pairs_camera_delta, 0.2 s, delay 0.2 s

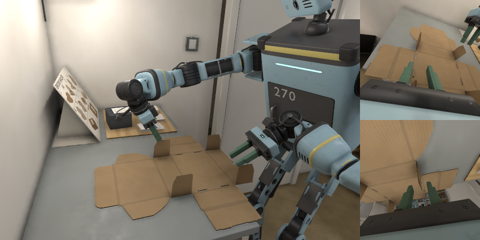R -90 59 901, 40 78 48, -34 -36 87, 35. L 184 126 759, -85 53 2, -27 -46 84, 35. Base. Camera 1301, 5 -92 -38

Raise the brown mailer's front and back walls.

R: position x=-1 y=+0 z=+1 rotation rx=+0.5 ry=+0.1 rz=+0.1 | L: position x=+59 y=+0 z=+23 rotation rx=-9.5 ry=-9.0 rz=+9.8 | base forward=+0 left=+0 turn_left=+0.0
